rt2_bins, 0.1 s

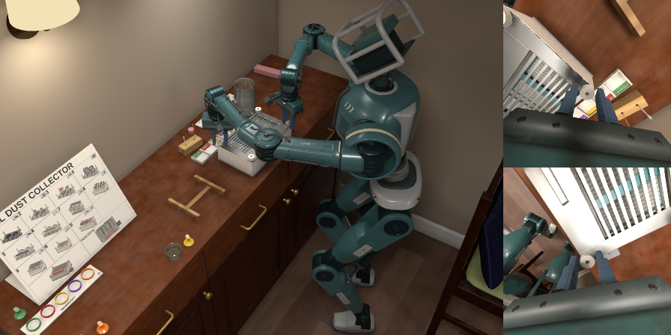R 334 -151 90, 0 0 -100, 72 -69 0, 31. L 573 -11 91, 1 0 -100, 100 8 1, 31. Base. Camera 169 1394 1359, 15 -70 -70, -99 -17 -4

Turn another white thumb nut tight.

0 128 128 128 128 128 149 255 128 128 128 128 128 149 254 128 128 128
